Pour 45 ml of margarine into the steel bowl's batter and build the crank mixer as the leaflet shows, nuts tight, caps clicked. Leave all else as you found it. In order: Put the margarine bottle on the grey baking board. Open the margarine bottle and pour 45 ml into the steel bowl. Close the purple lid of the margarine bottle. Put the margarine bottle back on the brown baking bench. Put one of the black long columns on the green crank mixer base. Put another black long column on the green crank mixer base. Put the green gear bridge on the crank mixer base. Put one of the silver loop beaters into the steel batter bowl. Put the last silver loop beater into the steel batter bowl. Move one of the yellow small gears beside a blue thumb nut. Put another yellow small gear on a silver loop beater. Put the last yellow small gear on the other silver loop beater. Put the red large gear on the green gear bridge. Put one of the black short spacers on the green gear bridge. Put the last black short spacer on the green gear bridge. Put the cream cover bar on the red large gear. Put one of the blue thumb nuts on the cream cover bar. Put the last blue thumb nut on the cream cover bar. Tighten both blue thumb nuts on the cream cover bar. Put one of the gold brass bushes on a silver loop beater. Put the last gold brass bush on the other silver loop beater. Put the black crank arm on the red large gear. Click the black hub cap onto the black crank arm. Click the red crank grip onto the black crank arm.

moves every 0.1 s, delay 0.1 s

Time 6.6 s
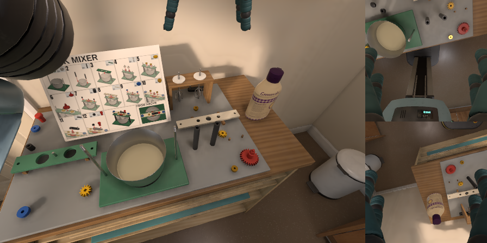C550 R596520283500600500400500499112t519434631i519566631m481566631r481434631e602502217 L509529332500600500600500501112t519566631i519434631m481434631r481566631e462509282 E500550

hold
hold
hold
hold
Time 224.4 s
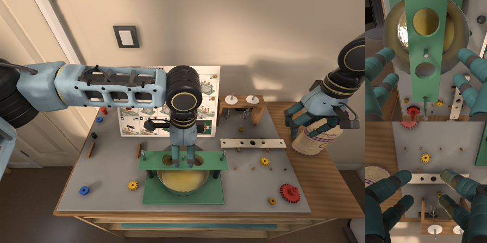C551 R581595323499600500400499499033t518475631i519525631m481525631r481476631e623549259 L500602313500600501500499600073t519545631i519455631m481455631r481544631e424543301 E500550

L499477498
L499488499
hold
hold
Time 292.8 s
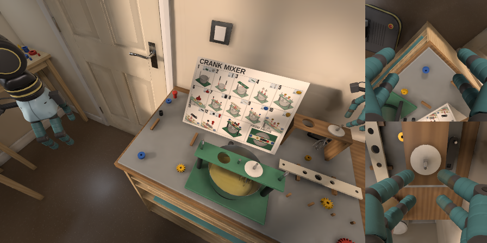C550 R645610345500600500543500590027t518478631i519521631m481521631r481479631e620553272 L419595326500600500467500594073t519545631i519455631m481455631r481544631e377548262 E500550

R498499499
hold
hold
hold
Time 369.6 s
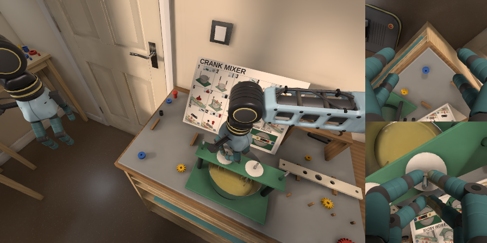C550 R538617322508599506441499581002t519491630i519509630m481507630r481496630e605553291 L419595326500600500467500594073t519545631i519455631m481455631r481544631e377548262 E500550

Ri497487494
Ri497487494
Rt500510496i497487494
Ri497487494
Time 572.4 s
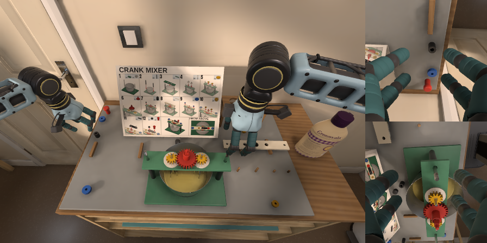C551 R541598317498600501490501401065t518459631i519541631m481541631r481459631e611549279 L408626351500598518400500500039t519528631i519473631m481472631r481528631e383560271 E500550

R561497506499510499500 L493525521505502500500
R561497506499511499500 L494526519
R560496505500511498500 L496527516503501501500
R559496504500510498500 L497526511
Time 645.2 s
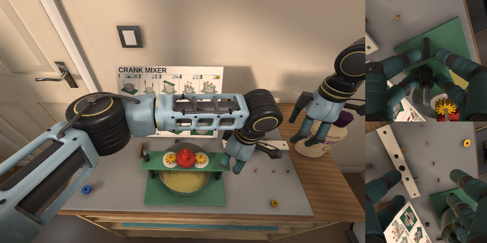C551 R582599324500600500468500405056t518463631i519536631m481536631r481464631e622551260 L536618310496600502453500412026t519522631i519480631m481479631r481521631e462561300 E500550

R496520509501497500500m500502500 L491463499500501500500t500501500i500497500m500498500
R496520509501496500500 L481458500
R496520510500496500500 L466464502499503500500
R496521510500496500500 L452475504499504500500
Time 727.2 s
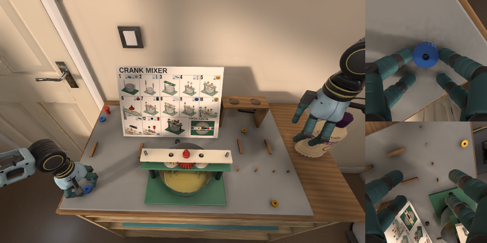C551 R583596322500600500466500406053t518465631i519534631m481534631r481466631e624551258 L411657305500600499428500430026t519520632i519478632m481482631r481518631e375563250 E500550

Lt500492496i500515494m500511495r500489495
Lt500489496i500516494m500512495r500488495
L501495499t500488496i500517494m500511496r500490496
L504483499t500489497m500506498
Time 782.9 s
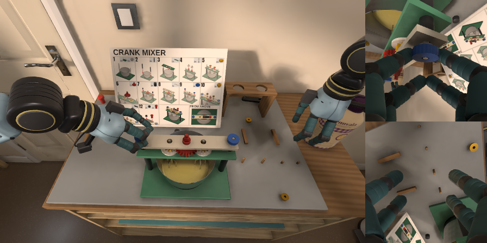C550 R580592321500600500466500406052t518466631i519534631m481534631r481466631e620547257 L472586315559575531452501587023t518518631i519479631m481493626r481507627e374553260 E500550

R490493497500496500500t500512500i500488500m500488500r500512500 Lt500499500i500501500m500501500r500499500
R483487496500492500500t500512500i500489500m500489500r500512500 Lt500502500i500498500m500498500r500502500
R476482495500489500500t500504500i500493499m500493499r500507499 Lt500504500i500496500m500496500r500504500
R472480494500488500500t500502500i500498500m500498500r500503500 L500494499t500509500i500491500m500487502r500513502
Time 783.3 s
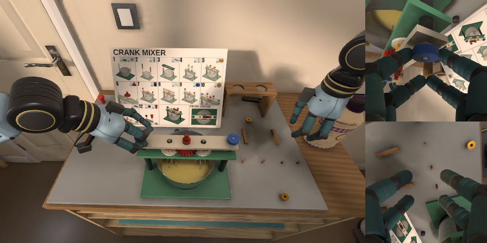C550 R574587320500600500475500403028t518478631i519522630m481522630r481478631e619546259 L472586315559575531452501587029t518522631i519476631m481491627r481510627e374553260 E500550

R470480493500487500500t500506499i500491498m500491498r500509498 L499482499499498501500t500509500i500491500m500484503r500516503
R471483493500486500500t500501501i500499501m500499501r500500501 L499476498498495503500t500505500i500497500m500485503r500515503
R473487494500485500500t500507498i500489497m500489497r500511497 L500483498495490506500m500490502r500510502
R475491494500485501500t500498501i500503501m500503501r500497501 L500493498493485508500m500494502r500506502
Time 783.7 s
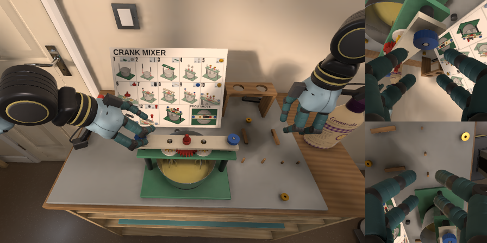C550 R564581318501600500493500400017t518483630i519516629m481516629r481485630e617544265 L472580315553579533445502583041t518528631i519471631m481475630r481525630e375551263 E500550

R478495495500485501500 L500498498491483509500m500496501
R479498495500486501500 L500500498491482510500
R479499495500486500500e496500509 L499500498491482510500r500501500e518490528
R479499495500485500500e492495512 L499500498491482510500
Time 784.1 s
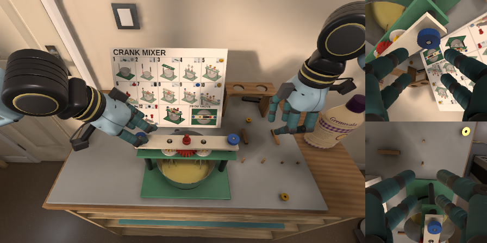C550 R556581317500600500511500401025t518479631i519521631m481520631r481480631e614543269 L471581315535588533427503569041t518528631i519471631m481472631r481528631e380549273 E500550

R480499495500485500500 L499500498490482509500
R480499495500485500500 L499500498489482508500
R479500495500486500500 L499501498489482508500
R478500495500486501500 L500501498489483507500
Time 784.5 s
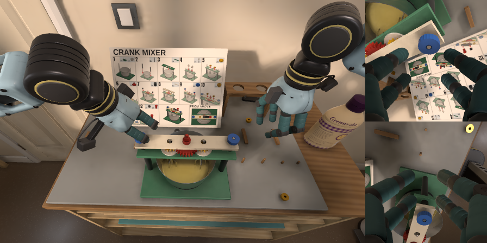C550 R549581315501600500529500404025t518479631i519521631m481521631r481480631e611542274 L471581314519594527413503550041t518528631i519471631m481472631r481528631e387545281 E500550

R476501494500486501500 L500501498488483507500
R474501494500485501500 L499501499488483506500
R472501493500485500500 L498501499488482505500
R471501494500486500500 L498501499488482505500
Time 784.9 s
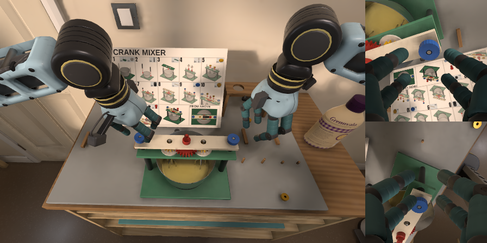C550 R541581314500600500544500410025t518479631i519521631m481521631r481479631e607542279 L470581314509598516405503532041t518528631i519471631m481472631r481528631e393544287 E500550

R472501494500487500500 L499501498488483505500
R475501494500489501500 L499501498489484504500
R480501495500491501500 L499501499491487503500
R486501496500494500500 L499500499493490502500
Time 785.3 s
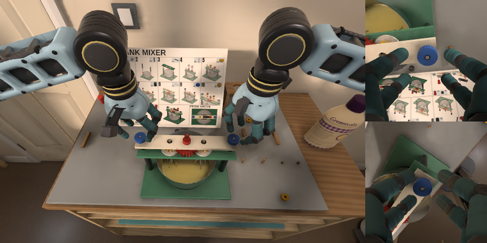C550 R531582312500600500557500418025t518479631i519521631m481521631r481479631e601541285 L470582313501600502401501511041t518528631i519471631m481472631r481528631e397543290 E500550

R492500497500497500500
R497500498
hold
hold
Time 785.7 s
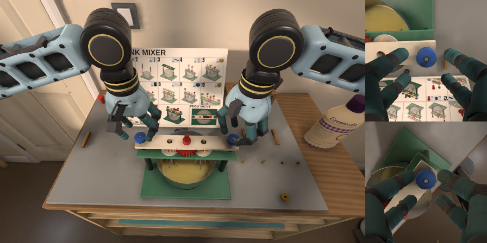C550 R530582312500600500559500419025t518479631i519521631m481521631r481479631e600541286 L470582313500600500400500508041t518528631i519471631m481472631r481528631e398543291 E500550

hold
hold
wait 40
R499508499t500503500i500497500m500497500r500502500 L500508498t500497500i500504500m500503500r500496500
R499517498t500506498i500493498m500493498r500508498e501505500 L500517498i500502500m500502500r500498500
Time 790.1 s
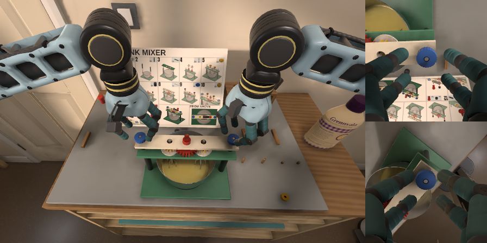C550 R530582312500600500559500419025t518480631i519520631m481520631r481480631e600542286 L470583313500600500400500508040t518528631i519472631m481472631r481528631e398543291 E500550

R499522498t500502500i500498500m500498500r500502500e503507499 L500521498t500496499i500507498m500506499r500493498
R500519499t500508498i500489497m500489497r500511497e502505499 L500519498t500496500i500505500m500504500r500496500
R500512499t500499501i500501501m500501501r500498501 L500512498t500496500m500504500r500496500
Lt500497501i500503501m500503501r500497501
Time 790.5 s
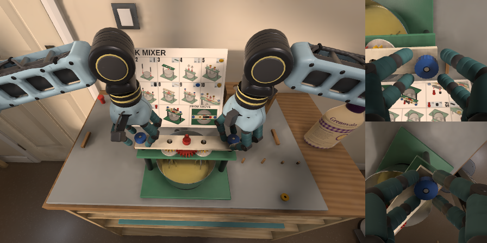C550 R529590312500600500559500419013t518485631i519514630m481514630r481486630e601544286 L470590313500600500400500508028t518522631i519478631m481478630r481522631e397546290 E500550

Lt500496500i500504500m500504500r500496500
Rm500503501 Lt500496500m500504500
Lt500496499i500507498m500506498r500494498
Lt501500500i500501500m500500501r500500501
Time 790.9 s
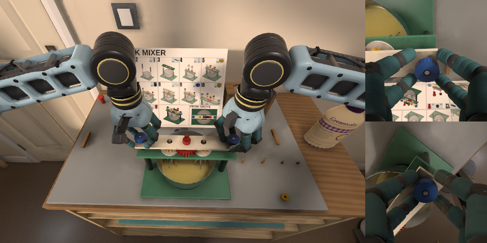C550 R529590311500600500559500419019t518483631i519517631m481517631r481482631e601544286 L470590313500600500400500508020t518518631i519482631m481482630r481518630e397546290 E500550

Lt500497499i500506499m500505499r500494499
Lt500501501i500499501m500499501r500501501
Lt500496499i500506498m500506498r500494498
R500500499 Lt500501501i500497501m500498501r500502501
hold
Lm500497501
hold
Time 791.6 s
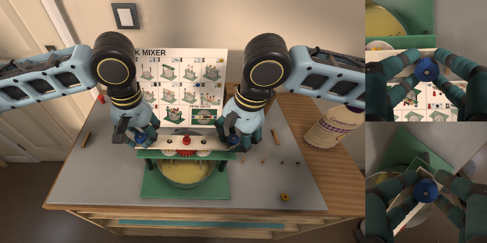C550 R529590312500600500559500419019t518483631i519517631m481518631r481482631e601544286 L470590313500600500400500508019t519518631i519482631m481482631r481517631e397546290 E500550

Lr500501500
Rt500504500i500497500m500496500r500504500 Lt500496500i500504500m500503500r500496500
Rt500506500i500495500m500495500r500505500 Lt500494500i500505500m500505500r500495500
Rt500506500m500495500r500505500 Li500505500r500495500
Rt500505500i500495500m500495500r500505500 Lt500495500i500505500m500505500r500495500
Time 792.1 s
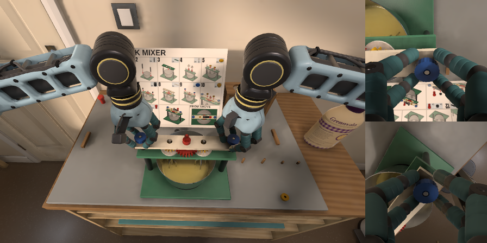C550 R529590312500600500559500419010t518488631i519514631m481514631r481486631e601544286 L470590313500600500400500508011t519513631i519486631m481486631r481514631e397546290 E500550

Rt500502499i500498499m500497499r500503499 Lt500498499i500502499m500501499r500498499
Rt500508496i500489495m500489495r500511495 Lt500492497i500511496m500511496r500488495
Rt500512494i500483492m500483492r500517492 Lt500486494i500520491m500520491r500479490
Rt500513494i500482491m500482491r500519491 Lt500488495i500518492m500518492r500481491
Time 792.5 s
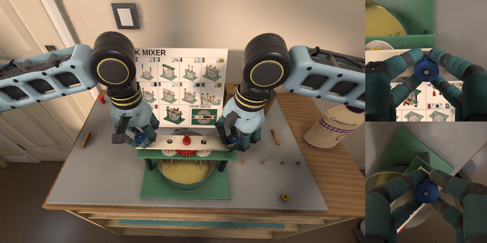C550 R529590312500600500559500419001t518492630i519509629m481509630r481491630e601544285 L470590313500600500400500508000t519507630i519494629m481493629r481507629e397546290 E500550

R500498498500501500500i500483491m500482490r500518490 L500499499500501500500t500488494i500517491m500517491r500482490
R500498499500518500500m500484491r500514492 L500499498500509500500t499491496i500514493m500513494r500485493
R500498499500540500500t500511495i500485493m500483491r500514493 L500499498500520500500t499494497i500510495m500510495r500488495
R500498499500557500500 L500499498501528500500t499496498i500508496m500507497r500491496
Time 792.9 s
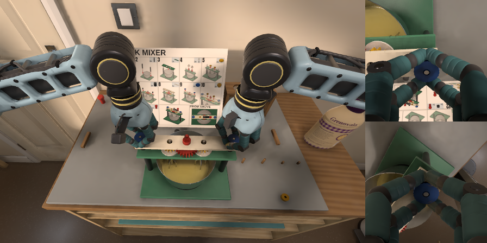C550 R529590311500600500541500409000t519494629i519506628m481507629r481494628e601544285 L470590313500600500402500518000t519505629i519495629m481495629r481506629e397547290 E500550

R500498499500564500500t499513494i500482491m500481489r500517491e501495499 L500499498501531500500t499497499i500507497m500506498r500492497
R500498499500566500500t499514493i500480489m500479488r500519489 L500499499500532500500t499498500i500504499m500503499r500495498
R500498499500566500500i500479488m500478487r500520489 L500499499500532501500t499499500i500503499m500502499r500496498
R500498498500566500500t499513494i500482490m500480489r500517491 L500500499500532500500t499500500i500502499m500501499r500497499
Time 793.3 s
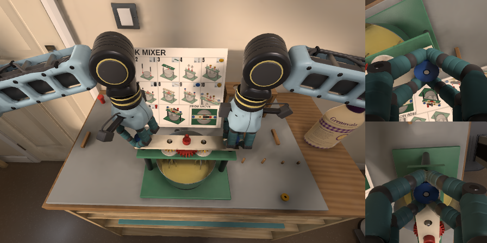C550 R529590311500600500473500404000t519494629i519506629m481506629r481495629e601542285 L470590313500600500413500550000t519506630i519494630m481494629r481506630e398548290 E500550

R500498498500566500500t499511495i500484492m500483491r500515493e501496499 L500500499500532500500i500502499m500501500r500498499e500499501
R500498499500566500500t499509496i500487494m500485493r500512494 L500500499500532500500
R500498499500565500500t499507497i500489495m500488495r500511495 L500500499500531500500i500501500m500501500r500498500
R500498499500565500500t499505498i500493497m500492497r500507497e499495500 L500500498500531500500t500501500m500500501r500499500
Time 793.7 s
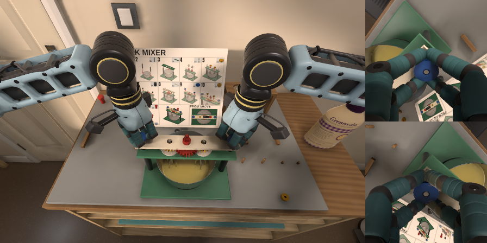C550 R529590312500600500407500463000t519494630i519506629m481507630r481494629e601541285 L470590313500600500444500583000t519507630i519493630m481493630r481507630e397548290 E500550

R500499499500566500500t500504498i500495498m500494497r500504498 L500500499500532500500i500501500m500499500
R500499499500566500500t500503499i500497499m500496498r500502499 L500500499500532500500i500501500r500499500
R500499498500566500500t499502499i500499499m500497498r500501499e500495499 L500500499500532500500i500501500
R500499498500566500500t499501500i500499500m500498499r500501500 L500500499501532500500i500501500r500500499
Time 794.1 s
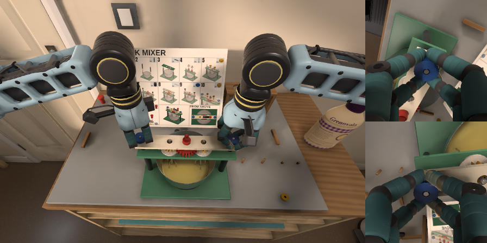C550 R529590312500600500406500533000t519493630i519507630m481507630r481493630e601540285 L470590313500600500475500597000t519508630i519492630m481493630r481508631e398549291 E500550

R500499499501566500500i500499500m500499500r500500501 L500500498501532500500t499501501i500500499m500499501
R500499499500566500500i500500501m500499500 L500500498500532500500i500500499e500500500
R500499499500565500500t500501500r500499500 L500500499500532500500t499499500i500502499m500501500r500497499
R500499499500565500500i500501500m500499500e500493499 L501500499500532500500
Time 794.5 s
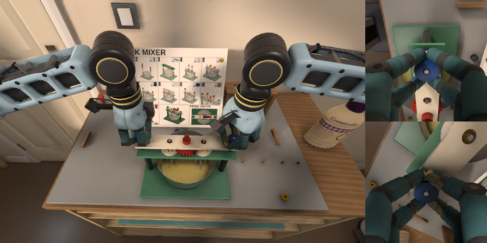C550 R529590312500600500469500595000t519493631i519508630m481508631r481493630e601538285 L469590313500600500520500598000t519508631i519492630m481493630r481509630e398548291 E500550

R500499499500566500500 L501500499500532500500r500498500
R500499499500566500500t499499500 L501500499500532500500t500501500i500501500m500500499
R500499499501566500500 L500500499500532500500m500499500r500499500
R500499499501566500500e499494499 L500500499501531500500
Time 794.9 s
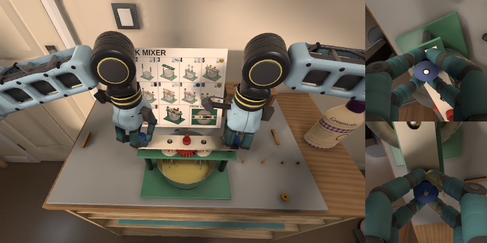C550 R530590312500600499538501592000t519492631i519508630m481508631r481492630e601537284 L470590313500600499552500585000t519507630i519492630m481492630r481508630e398549291 E500550

R500499498500566500500 L500500499501531500500
R500499498500566500500 L500500499500532500500t499499500i500503499m500502500r500498499
R500499499500564500500 L501500499500531500500i500504499m500503499r500497499e499500500
R500499499500547500500 L501500499500523500500
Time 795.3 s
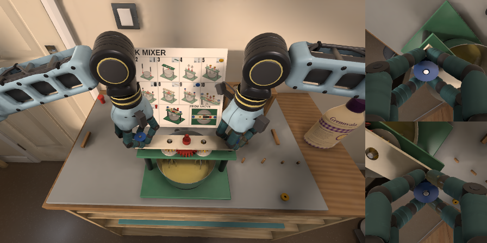C550 R529590312500600500594500535000t519492631i519508630m481508631r481492630e601535284 L469590313500600500581500559000t519507630i519492630m481492630r481508630e398550291 E500550

R500499499500525500500 Li500503499m500501499r500498499
Li500502500m500501500
R500499499500502500500 L500500498500501500500t500501500r500499500
Li500501499m500501500
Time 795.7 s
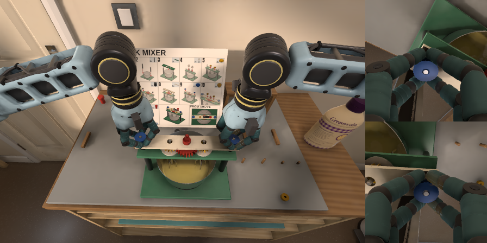C550 R530590312500600499600500504000t519491631i519508630m481508631r481492630e601535284 L470590313500600500589500546000t519507630i519492631m481492630r481507630e398550291 E500550

Li500501499m500500499
Lm500499500r500499500
hold
Lt499500500i500502499m500501500r500498499
Lt499499500i500503500m500502500r500497499
Rm500500499 Li500503500
Rt500499500i500501501m500501500r500498501 Lt500501500i500501500m500500499r500499500
Rt500496500i500504501m500504500r500495501 Lt500504500i500497500m500496500r500504500
Rt500494500i500507501m500507501r500493501 Lt500507500i500493500m500493500r500507500
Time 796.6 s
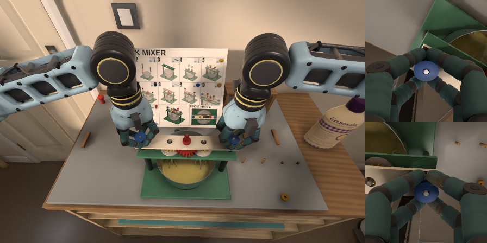C550 R529590312500600499600500504001t519491631i519508630m481509631r481492630e601535284 L469590313500600500589500546000t519508630i519492631m481492630r481508631e398550291 E500550

Rt500494500i500507501r500493501 Lt500507500i500493500m500492501r500507500
Ri500506500m500505500r500494500 Lt499506501i500493501m500494501r500506501
Ri500503500m500502500r500497500 Lt500503501m500497501
Ri500501500r500499500 Lt500501500i500499500r500501500
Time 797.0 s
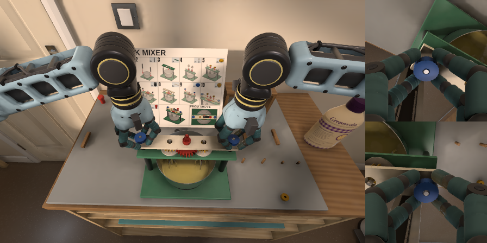C550 R529590312500600499600500504015t519485631i519515631m481515631r481485631e601535284 L470590313500600500589500546015t519516631i519485631m481485631r481515631e398550291 E500550

L500499500t500499500
hold
R500499498500499500500 L500499499500498500500m500501500
R500499498500482500500 L500500499500482500500
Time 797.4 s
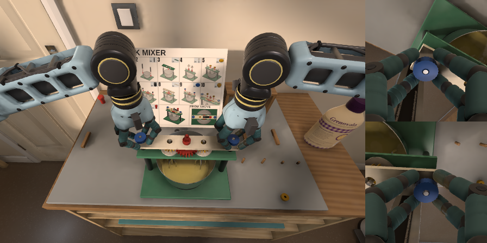C550 R529590312500600499600500506016t519484631i519516631m481516631r481484631e601535284 L470590313500600500588500548015t519515631i519484631m481484631r481515631e398550291 E500550

R500499499500460500500e499501501 L500500499500460500500
R499499499500443500500 L500500499500443500500
R500499499500436500500 L500499499500436500500e499497501
R500500499500435500500 L500499499501434500500
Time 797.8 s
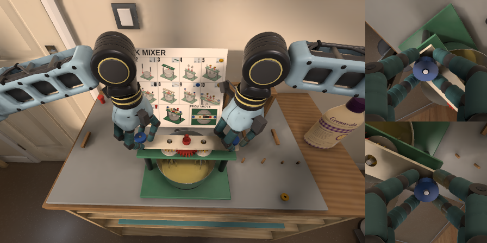C550 R529590312500600499581500559016t519484631i519516631m481516631r481484631e600535284 L470590313500600500548500588015t519515631i519484631m481485631r481515631e398549291 E500550

R500500499500435500500 L500499499501434500500
R500500499500435500500e499506502 L500500498500434500500e500496500
R500500499500434500500 L500500499500434500500
R500499499500434500500 L500500499500434500500
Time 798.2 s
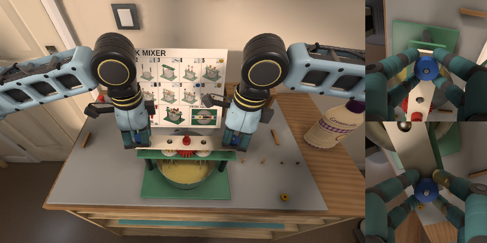C550 R529590312501600500512500599016t519484631i519516631m481516631r481484631e600538285 L470590313500600500468500595015t519515631i519484631m481485631r481515631e398548291 E500550

R500499499500435501500e500502500 L500499499500434500500
R500500498500435500500 L500499499500435500500
R500500498500435500500 L500499499500435500500e500496500
R500500498500434500500 L500500498500434500500
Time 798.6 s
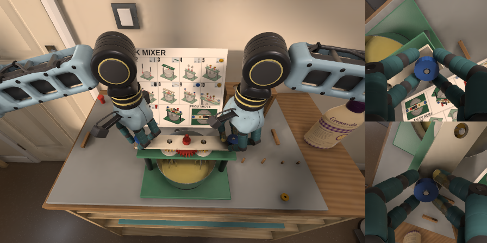C550 R529590311501600500437500577016t519484631i519516631m481516631r481484631e601539285 L470590313500600500409499542015t519515631i519484631m481485631r481515631e398547291 E500550

R500499499500434500500 L500500499500434499500
R500499499500434500500 L500500499500434499500
R500499499500435500500e499503501 L500499499500434500500e500496500
R499500499500435500500 L500499499500434500500
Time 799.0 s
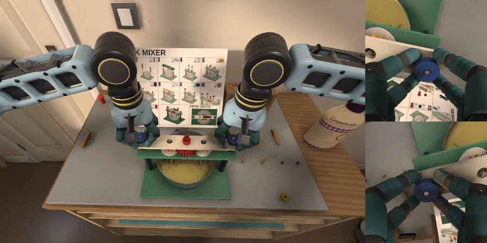C550 R529590311500600500400500507016t519484631i519516631m481516631r481484631e601541285 L470590313500600500407500462015t519515631i519484631m481485631r481515631e398546291 E500550

R500500499500435500500 L500499499500434500500
R500500499500435500500 L500500499500434500500
R500499499500435500500e500502501 L499500499500434500500e500496499
R500500499500434500500 L500500499500435500500
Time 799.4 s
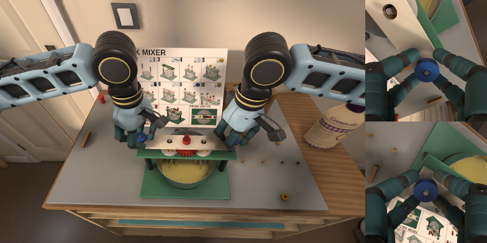C550 R529590312500600500426500433016t519484631i519516631m481516631r481484631e601542285 L470590313500600500464499407015t519515631i519484631m481485631r481515631e398545291 E500550

R500500499501434500500 L500499498501435500500
R500500499501434500500 L500499498500434500500
R500499499500435500500e499502501 L500499498500434500500e499495499
R500499499500435500500 L500500499500434500500
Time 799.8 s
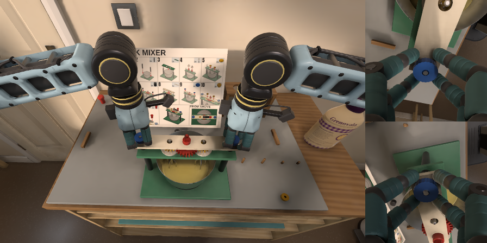C550 R529590312500600500509500400016t519484631i519516631m481516631r481484631e601544285 L470590313500600499553499415015t519515631i519484631m481485631r481515631e398544290 E500550

R499499499500435500500 L500500499501434500500
R499500498500435500500 L499500499501434500500
R500500498501436500500e499502501 L500499499500436500500e499495499
R500500499501453500500 L500499499500453500500
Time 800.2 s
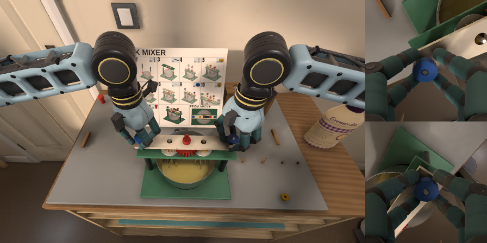C550 R529590311500600499571500430016t519484631i519516631m481516631r481484631e600545286 L470590313500600500595500470015t519515631i519484631m481485631r481515631e397542290 E500550

R500499499500474500500 L500499499500475500500
R500500499500491500500 L500500499500491500500
hold
hold
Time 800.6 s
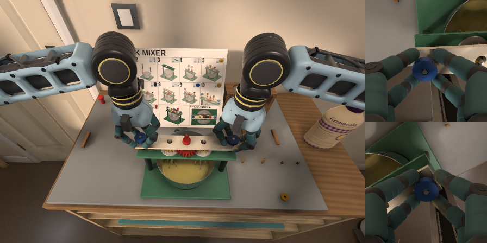C550 R529590312500600500585500448016t519484631i519516631m481516631r481484631e601545286 L470590313500600500600500492015t519515631i519484631m481485631r481515631e397542290 E500550

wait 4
Rt500502500i500497500m500497500r500502500 Lt500498500i500502500m500503500r500498500
Rt500505500i500495500m500495500r500505500 Lt500495500i500505500m500505500r500495500
Ri500495500m500495500 Lt500495500m500505500
Ri500498500m500498500r500503500 Lt500498500i500503500m500502500r500498500
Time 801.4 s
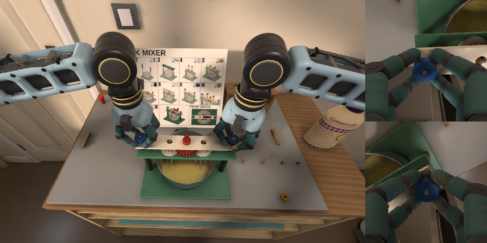C550 R529590312500600500585500448008t519488631i519512631m481512631r481488631e601545286 L470590313500600499600500492007t519511631i519488631m481488632r481512631e397542290 E500550

Rt500507497i500489495m500488495r500511495 Lt500495498i500508497m500509496r500492497
Rt500513494i500480490m500480490r500519491 Lt500489494i500519491m500520490r500482491
R500499498500501500500t500514493i500478488m500478488r500521489 L500499498500501500500t500483490i500528483m500529482r500473483
R500499499500516500500i500480489 L500499499500516500500t500484491i500526484m500528483r500474484
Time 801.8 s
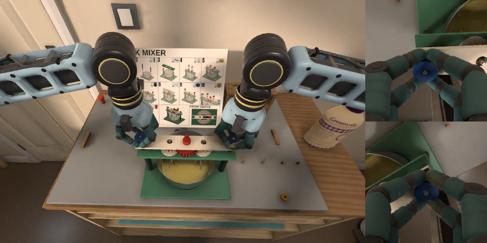C550 R529590311500600500585500447000t519495628i519507629m481504628r481495628e601545286 L470590313500600499600500492000t519506628i519494629m481493629r481505628e397542290 E500550

R500498499500538500500t499511495i500478488m500481489r500519489 L501498499500538500500
R500498499500556500500t499512494i500478487m500479487r500520488 L501497499501556500500i500522486r500479487
R500498499500564500500e499495500 L501497499501564500500
R500498499500566500500t499510495i500481489m500482490r500517490 L501498499500566499500t499488494e502501501
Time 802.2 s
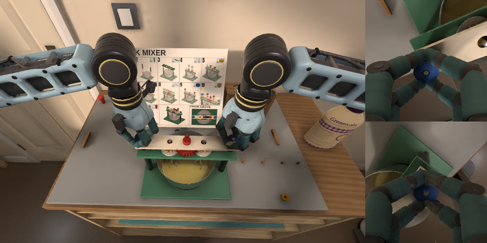C550 R529590311500600499534499406000t520496628i519505629m481503628r481496628e601545286 L469591313499600500573500432000t520503627i519496628m481497628r481503627e397543290 E500550

R500498499501566500500t499507497i500485492m500486493r500514493 L501498499500567500500t499489494i500521487m500521486r500480488
R500498499501566500500t499505498i500488494m500490495r500510495 L501497499500567500500t499490495i500520488m500520487r500481489
R500498499500565500500t499503499i500490496m500492496r500508496 L502497498500567500500t499491495i500518489m500518489r500483490
R500498499500565500500t499502500i500493498m500495498r500505498e500496500 L501498498500566500500t499492497i500516491m500516491r500485492
